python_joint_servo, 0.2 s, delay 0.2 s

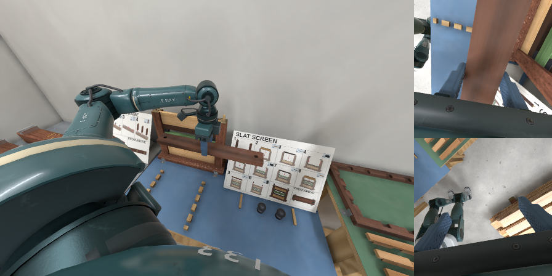R joints -2 119 26 91 -58 110 -166, 349 -443 544, 0 0 -100, 0 -100 0, 110. L joints 89 72 -85 117 -88 94 -21, 389 321 296, 0 0 -100, 91 41 0, 54. Torso joints 447. Base. Head 42 38. Camera 94 58 648, 59 53 -61, 67 -75 0
right.servo_j([-0.043, 2.080, 0.461, 1.587, -1.018, 1.920, -2.893])
right.gripper.move(0.110)
left.servo_j([1.554, 1.260, -1.477, 2.045, -1.539, 1.643, -0.363])
left.gripper.move(0.054)
torso.move(0.447)
base.move(0.000, 0.000, 0.000)
head.move(0.728, 0.660)

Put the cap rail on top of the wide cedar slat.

left.servo_j([1.639, 1.343, -1.388, 1.842, -1.490, 1.812, -0.637])
left.gripper.move(0.044)
head.move(0.726, 0.660)
